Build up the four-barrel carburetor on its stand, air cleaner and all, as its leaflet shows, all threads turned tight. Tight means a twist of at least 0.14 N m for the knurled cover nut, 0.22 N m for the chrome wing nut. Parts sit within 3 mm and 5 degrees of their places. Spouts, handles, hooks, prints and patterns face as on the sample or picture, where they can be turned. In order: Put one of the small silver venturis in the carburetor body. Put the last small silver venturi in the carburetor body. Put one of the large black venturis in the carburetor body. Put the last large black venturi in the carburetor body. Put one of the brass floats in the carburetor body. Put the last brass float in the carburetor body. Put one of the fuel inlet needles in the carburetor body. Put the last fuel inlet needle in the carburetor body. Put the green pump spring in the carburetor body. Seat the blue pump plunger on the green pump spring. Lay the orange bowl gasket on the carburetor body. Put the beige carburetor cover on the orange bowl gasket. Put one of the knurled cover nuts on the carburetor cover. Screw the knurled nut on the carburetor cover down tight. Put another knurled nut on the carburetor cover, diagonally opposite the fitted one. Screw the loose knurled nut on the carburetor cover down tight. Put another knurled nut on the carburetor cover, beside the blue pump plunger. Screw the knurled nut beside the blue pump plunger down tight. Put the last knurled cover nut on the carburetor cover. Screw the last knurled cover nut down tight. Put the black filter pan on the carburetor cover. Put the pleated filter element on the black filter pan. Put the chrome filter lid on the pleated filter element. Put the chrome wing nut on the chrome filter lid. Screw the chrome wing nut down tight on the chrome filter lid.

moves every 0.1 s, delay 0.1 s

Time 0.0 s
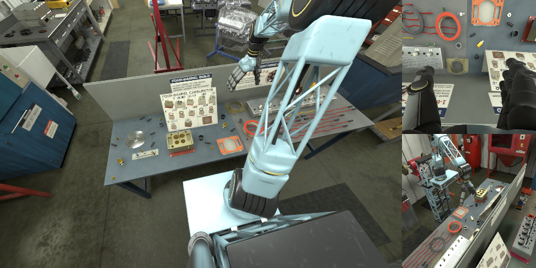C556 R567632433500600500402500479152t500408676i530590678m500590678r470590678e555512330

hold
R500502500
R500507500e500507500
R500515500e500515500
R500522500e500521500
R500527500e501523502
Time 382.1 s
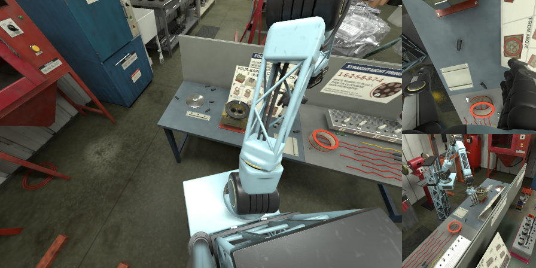C556 R623655389499600500554501584152t500405674i530594677m500593677r470592677e548516337

R553508484e530513514
R553508483500498499500
R553508485500498499500
R554509484501498499500
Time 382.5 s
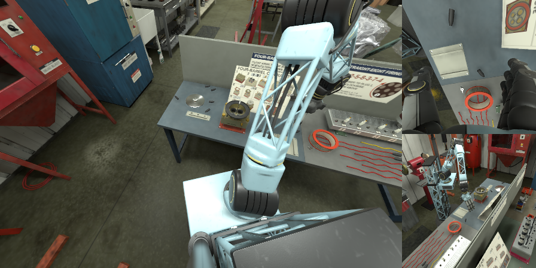C556 R648658382500600500552501586152t500405674i530594677m500593677r470592677e564522344

R554509484501498500500
R554508484
R554508485500498499500
R553509484e536520506
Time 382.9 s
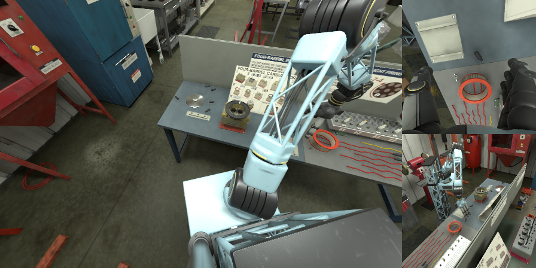C556 R670662375499600500550500587152t500405674i530594677m500593677r470592677e580530347

R552510484501498499500e537521504
R551511485501498499500e537521502
R547512486501498499500e536521500
R538512488e530519500
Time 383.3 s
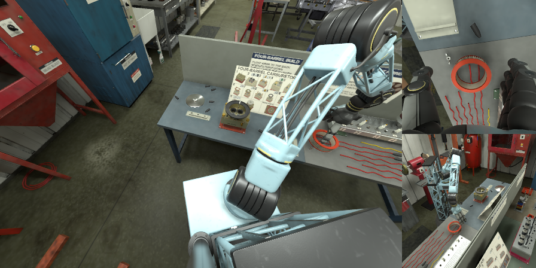C556 R691666369500600500547500588152t500405674i530594677m500593677r470593677e596539348

R528513491
R516511495
R506509499
R501505500
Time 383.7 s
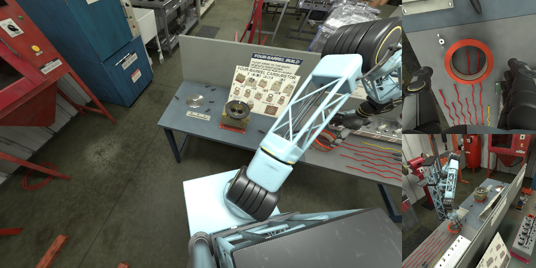C556 R701671366500600501546499589152t500405674i530594677m500593677r470593677e603544349

hold
hold
hold
hold
hold
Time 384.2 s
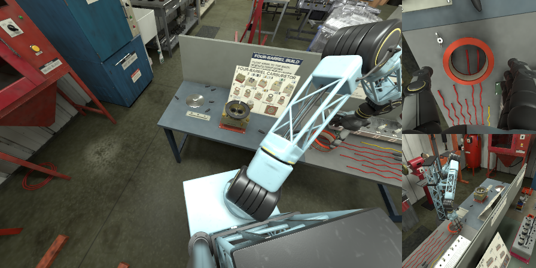C556 R701672366500600501546499589152t500405674i530594677m500593677r470593677e603544349

R500505499
R500511499
R499520499
R499525500
R500527500
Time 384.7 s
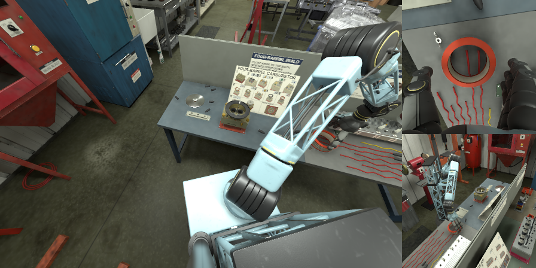C556 R701676365500600501546499589152t500405674i530594677m500593677r470593677e604546349

R500523500
R500516500
R500509499
hold
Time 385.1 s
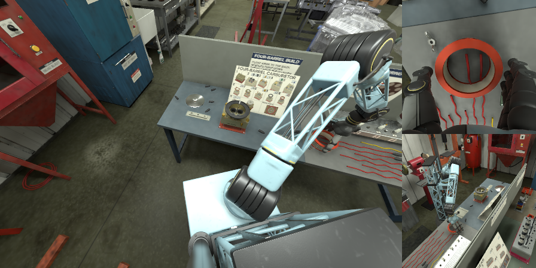C556 R701686365500600501546499589152t500405674i530594677m500593677r470593677e607550351

R500501500
Rt500506502i500495501m500496501r500499501
Rt500509502i500492501m500493501r500495501
hold
